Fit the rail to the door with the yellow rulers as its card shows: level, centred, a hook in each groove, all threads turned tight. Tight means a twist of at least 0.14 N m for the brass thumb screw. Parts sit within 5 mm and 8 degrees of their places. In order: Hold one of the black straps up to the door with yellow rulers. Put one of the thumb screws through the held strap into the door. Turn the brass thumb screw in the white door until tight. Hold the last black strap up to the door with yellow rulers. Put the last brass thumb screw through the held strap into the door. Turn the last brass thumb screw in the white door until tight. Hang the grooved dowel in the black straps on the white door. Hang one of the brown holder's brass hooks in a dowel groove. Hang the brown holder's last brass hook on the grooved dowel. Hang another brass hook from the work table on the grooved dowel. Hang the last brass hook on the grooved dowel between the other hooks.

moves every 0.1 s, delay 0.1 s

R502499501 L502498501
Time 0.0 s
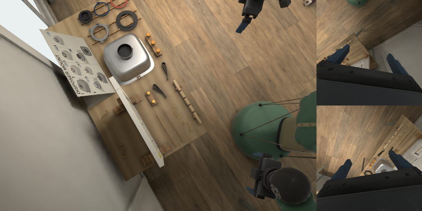C581 R578681358500600500473500404110e688647419 L585696217500600500473500404110e641673109

R502497501 L502497501
R502494501e493497498 L501494501e496494503
R502489501e494492498 L501489501e496489503
R502484501e494486498 L502483501e496484503
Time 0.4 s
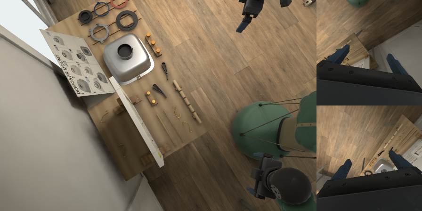C581 R578680358500600500473500404110e688646419 L585694217500600500473500404110e641672109

R502480501e493483498 L502480500e496481503
R502476500e493481498 L502476500e496477503
R501472500e493479497 L502471501e496475504
R501475501e493480497 L502474501e496476504
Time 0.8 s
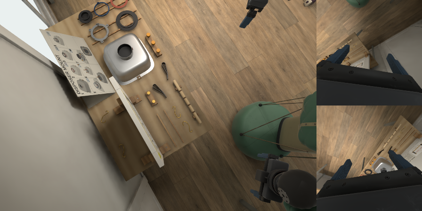C581 R578670358500600500473500404110e688636418 L585684217500600500473500404110e641662109

R501476501e493480498 L501476501e496477504
R502478501e493481498 L501477501e496478503
R502478501e494481498 L501478501e496478503
R502479501e494482498 L502479501e496479503
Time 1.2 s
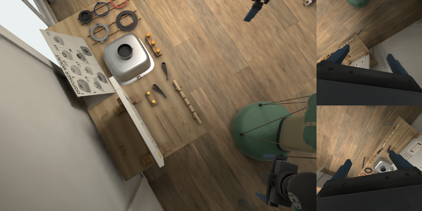C581 R578661358500600500473500404110e688629418 L585675217500600500473500404110e641655109

R502478501e493481498 L502478501e496478503
R502478501e493481498 L502477501e496478503
R502479501e493481498 L502478501e496478503
R502479501e493481498 L502479501e496478503
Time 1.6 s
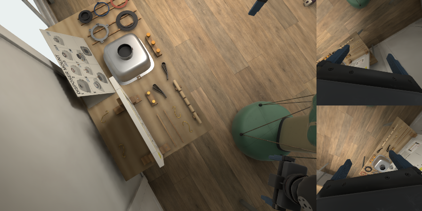C581 R578652358500600500473500404110e688620418 L585667217500600500473500404110e641647109

R502478501e493481498 L502477501e496478503
R502478501e493481498 L502477501e495478503
R502478501e493481498 L502478501e495478503
R501477501e493480498 L502477501e496477503
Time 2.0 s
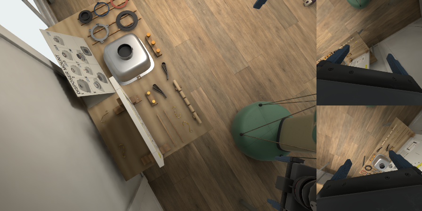C581 R578644358500600500473500404110e688612418 L585658217500600500473500404110e641638109

R502478501e493480498 L502477501e496477503
R502476501e493480498 L502476501e496476504
R502477501e493480498 L502477501e496477504
R502477501e493480497 L502476501e496477504
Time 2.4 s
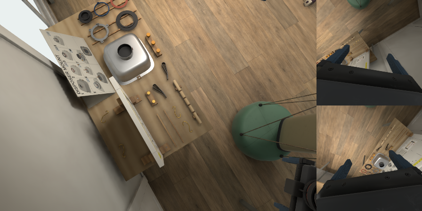C581 R578633358500600500473500404110e688600418 L585647217500600500473500404110e641626109

R502478501e493481498 L502478501e495478504
R502477501e492480498 L501477501e495477504
R502478501e492480498 L501477501e496477503
R502480501e493481498 L502479501e496478503
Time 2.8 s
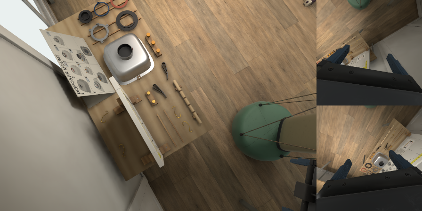C581 R578625358500600500473500404110e688593418 L585640217500600500473500404110e641619109

R502484501e493482499 L503484501e496480502
R502489501e493488499 L502489501e496486502
hold
hold
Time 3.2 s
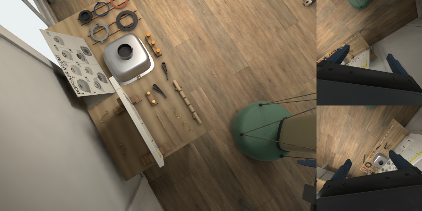C581 R578620358500600500473500404110e688585419 L585634217500600500473500404110e641612108

hold
hold
hold
R503501499498503500500 L503500504501497499500
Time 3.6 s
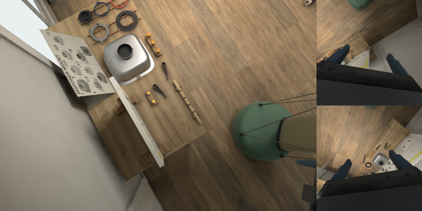C581 R578620358500600500473500404110e688585419 L584634217500600500473500404110e641612108

R503504497495508499500 L502503509503493497500e487505505
R502510494491514497500 L500509516505486493500e480508508
R501515490487520495500 L499514523507479488500e481505510
R501520487484526492500 L498517530508473484500e483500512
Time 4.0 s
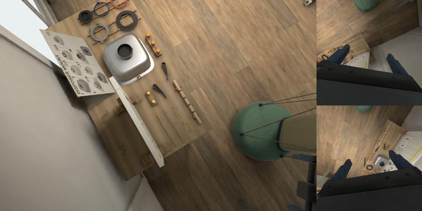C581 R579623356503600491459492409110e688586420 L584637221507600506488507401110e638614109

R502520485482530490500 L499516532509471483500e485500511
R503518483481531489500 L501515533509470482500e486502509
R504517482481530489500 L502514533509469481500e487503508
R504516482481530488500 L501513534510469480500e487505507
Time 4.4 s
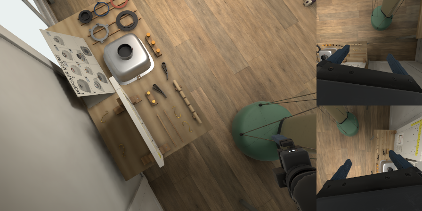C581 R578632349507593463423482439110e688592425 L583645235526593525533516407110e633614112

R503514482481530488500 L500511534510469480500e485513504
R500513483480531487500 L498510534510469479500e482520503
R497513485480530486500 L497509534509470478500
R496512487480529485500e502516512 L496507534509471478500
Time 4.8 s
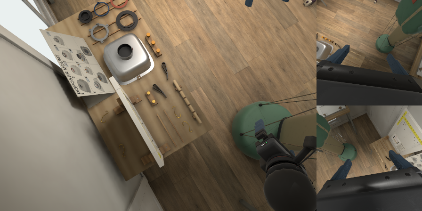C581 R578639340499576434401490489110e693599432 L582651251535576554579507439110e627621113

R495511490481528485500e503515511 L495506534509471478500
R495509490480528485500e503515511 L494505534509471477500
R494509491480528484500e502515511 L493504533509472476500
R493508492480527484500e501514509 L492503532509473476500
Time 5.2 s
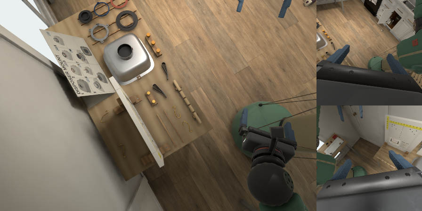C581 R575644336486559420404512525110e696603436 L579654263532559574595486470110e626623113

R491509492479528484500e501514508 L490504531509472475500
R491508493479527484500 L489503530509472475500
R491508493479526483500 L489503529509473475500
R491508494479526483500 L489504528509473475500e488498511
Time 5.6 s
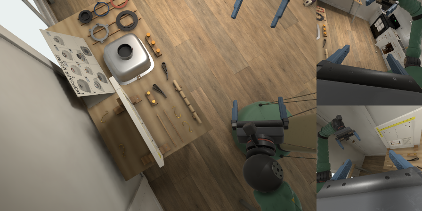C581 R570648332463537415431549552110e700609441 L573656277515537592586449507110e623625114

R491509495479527483500 L488505526509473475500e488495513
R492509497479526483500 L488505524508473475500
R493509498478526483500 L488505521508473474500
R494509500479526482500 L489505518508473474500
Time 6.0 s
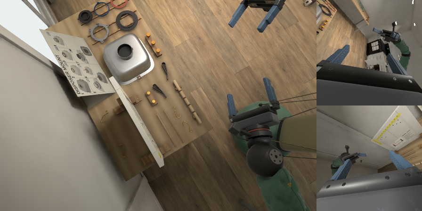C581 R566652330442526423464577553110e701612443 L568658286492526596558423526110e621623117

R495509501480526482500 L490506514507474475500
R496509502480526481500 L490506511507474474500
R497509503479525481500 L491506508507474474500e485494519
R499509504479525481500 L492508505507474473500e484497519
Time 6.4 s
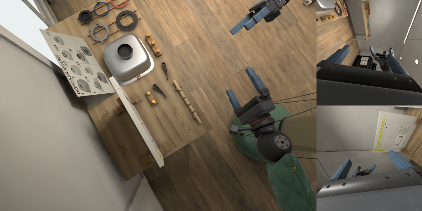C581 R564658331421525444510595528110e699618446 L562662292462525589506405529110e616618125

R500510505480524482500 L493509503507475473500
R501511505479524482500 L494509501509475474500
R502512505478525482500 L495511499510475474500
R505513505479525483500 L496513496510475475500e483505517
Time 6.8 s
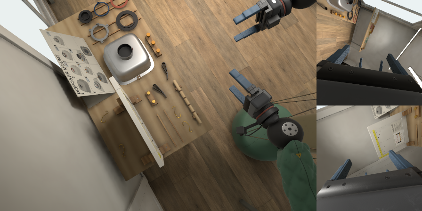C581 R564663334412534465539591489110e694622446 L559667293443533575461409511110e610619130

R507515505478525483500 L498514494510475475500e485501518
R509517505477525484500 L500515493511475475500e485503517
R510517506478525485500 L502516492512475475500e486504516
R511518506478526484500 L503517491512474475500
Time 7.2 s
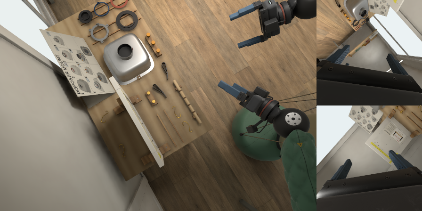C581 R566670336413547485547570446110e689625445 L558674290433546559432430477110e606620135

R513518505477527485500 L505517491512474475500
R514519504477527485500 L506516491511474476500
R515519503478526485500e484504494 L507517490511474476500e488503515
R517519503478526485500e487503495 L508516489511473475500e490503512
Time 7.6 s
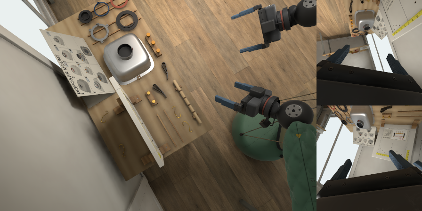C581 R572679338422563499531536412110e683627443 L560682286433561542429463440110e601621140

R519520504477527485500e490507498 L510516488511473475500e492506508
R520520506477527485500e494512501 L511516487511474475500e493510504
R520519507478525485500e498513504 L510515487511475475500e495511500
R519517507480523486500e500514505 L509513487510478477500e496511498
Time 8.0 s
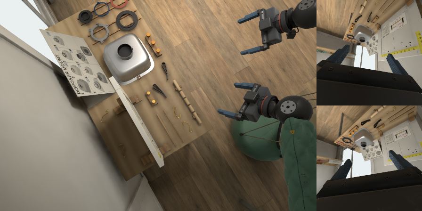C581 R579688341438579502498501400110e682630444 L564689281445578530451499413110e600624141

R517515506482520488500e502513506 L509512489508481480500e497511497
R512509504487514491500 L507507492505486486500
R508505502492509494500 L505503495503491491500
R504501500 L503500498502496496500
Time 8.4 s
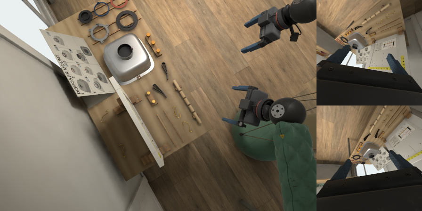C581 R584693343450586498475484404110e684633446 L566693278457586527471515405110e600627139

R503500500
R502499500500500500500
hold
hold
hold
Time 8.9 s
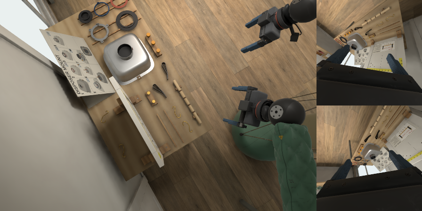C581 R585693343451587498473483405110e685634446 L566693278458587527474517405110e600627138

R502498499 L502498499
R502497499
hold
L502498500
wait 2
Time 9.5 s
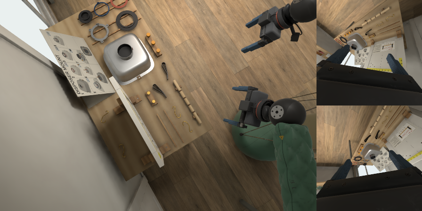C581 R585693343451587498473483405110e685634446 L567693278458587527474517405110e600627138

B501498502
B505492508
B511483517
B517474526
B522466533
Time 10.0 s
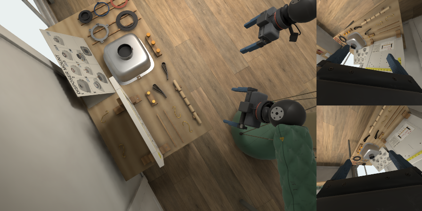C581 R582692342450587497476483404110e679634449 L566692276458587526476517404110e602627139

B527459539
B531454544
B534451549
B535449552
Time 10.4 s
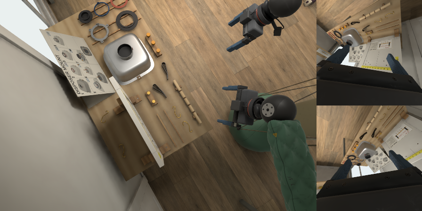C581 R565693344451587490488483402110e643634463 L557693277455587520489517402110e613627145

B534449551
B533450549
B531454545
B527460540
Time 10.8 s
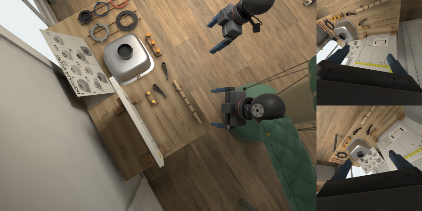C581 R549693342453587484501483402110e616634469 L550693274453587514502517401110e621627150

B523466534
B517474525
B512482517
B505492508
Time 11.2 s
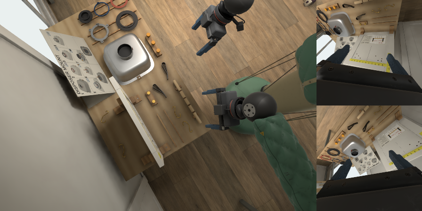C581 R536693339455587480511483402110e590633472 L544693272451587509511517402110e628627155

B503495506
B507490511
B512481519
B517473527
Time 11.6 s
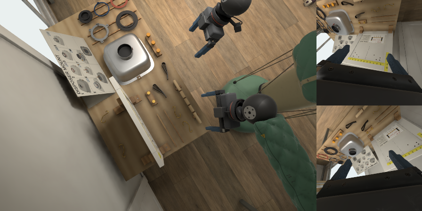C581 R534692337455587479514483402110e583634473 L544692270451587508514517402110e630627156

B523466535
B527461540
B530457544
B532454549
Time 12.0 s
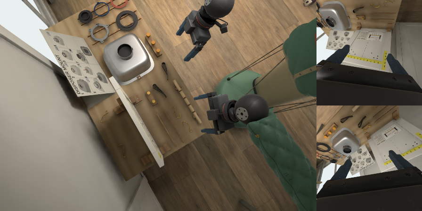C581 R521693333458587474523483404110e558634472 L537693268451587503523517404110e634627163

B534452551
B533453549
B533453549
B530457546
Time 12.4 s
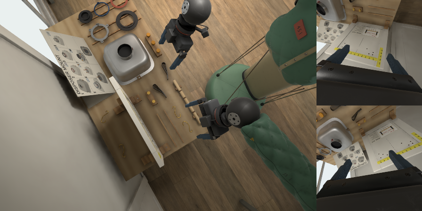C581 R506692324462587468537483409110e522634467 L531693261451587496537517409110e643627171

B526462540
B522468533
B517474526
B512482519
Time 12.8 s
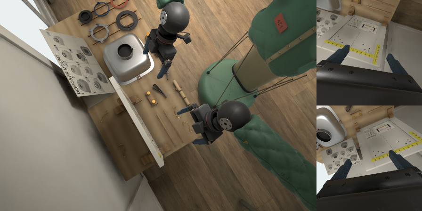C581 R492693314467587464548482414110e489633456 L526693255452587489549516414110e649627180

B507490511
hold
hold
hold
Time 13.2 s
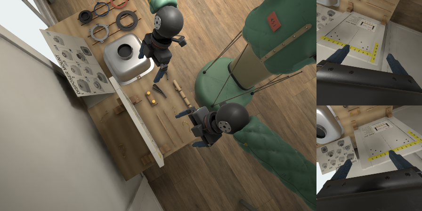C581 R491693311467587463550483415110e484634455 L526693253452587488551517416110e650627181

hold
hold
hold
hold
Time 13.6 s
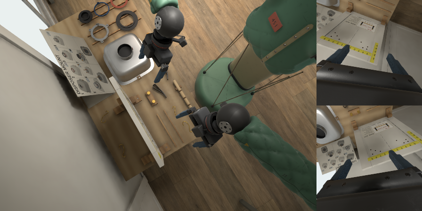C581 R491693311467587463550483415110e484634455 L526693253452587488551517416110e650627181

hold
hold
hold
R503505503501498500460 L500501500498502501460
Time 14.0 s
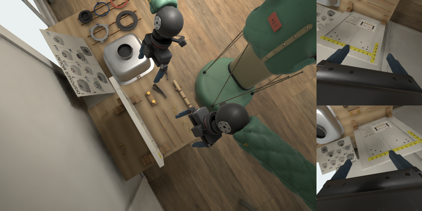C581 R491693311467587463550483415110e484634455 L526693253452587488551517416110e650627181

R505513505502495500460 L498504499496504502460
R507527508504491499460 L496510498493508504460
R510538511506488499460e495517500 L494513496490510505460
R512546513507485499478e495518500 L493516495488512506463
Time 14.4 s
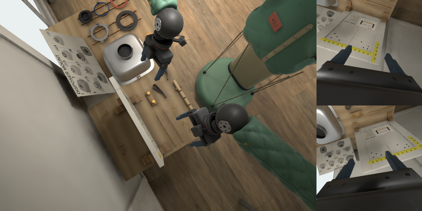C581 R493701313471589464558486420069e483639456 L524696252448584486543512411076e649629181

R514549515508484499500e495519498 L492517496487513506500
R514550515508484499500e494522498 L493517496488514506500
R513549515508484499500e494521496 L493517496488514506500
R514550515508483499500e494520495 L493517495487513507500
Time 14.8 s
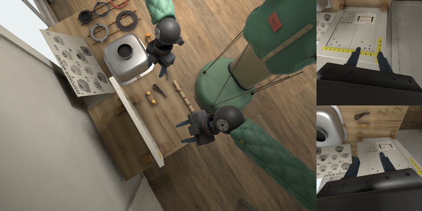C581 R497719318479592468573493432058e482644457 L521703250439577483527500404050e648632180

R514549515508483499500e494519492 L493517496487513507500
R513549515508483499500e493520492 L493517496488513507500
R513549515508484499500e493519489 L493516496488513506500
R513550516508484499500e493518487 L493517496487514506500
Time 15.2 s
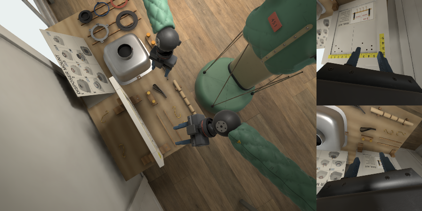C581 R503744325489596476589499454058e480654455 L517711248427567483507482402050e648639178

R513549516509484499500 L493517497487513507500
R513548516509484499500 L493518500487512507500
R513550515508484499500e492519481 L494520504487511507500
R512549516508484499500e493519480 L495522509486510506500e481518500
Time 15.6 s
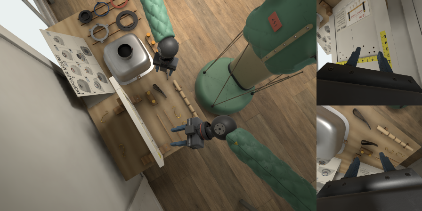C581 R508765332495599486597502476058e477662450 L513719247419556485491463408050e646647176

R512548516508483499500 L496523513485509506500e477519501
R511547515507485499500e495535487 L496524518485508507500e471522503
R510545513506487500500 L497526522485507507500
R508541510504491500500 L498528526484506506500
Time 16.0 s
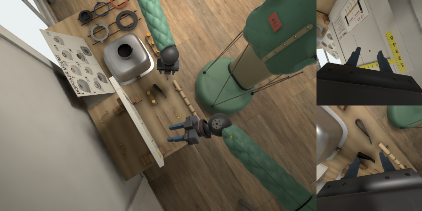C581 R512786338499600496600501499058e475674444 L511730253412545485484443420050e636656177

R503533505502495500500 L498529530483504506500e453527511
R502524502 L499532535482503507500e445532516
R501515501 L499533538482502508500e441536521
R501506500e499506496 L500534540482501508500e440537526
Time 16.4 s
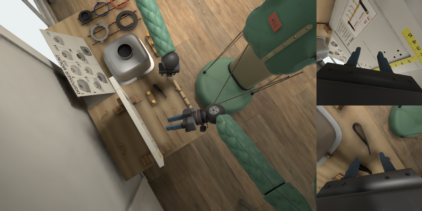C581 R514799340499600499600501506058e475679441 L510742264408534481485426435050e621664181

L501534541482501508500e441539529
L501532541482501508500e444539533
L502535541482501507500e449543535
L501532539483501507500e467557531
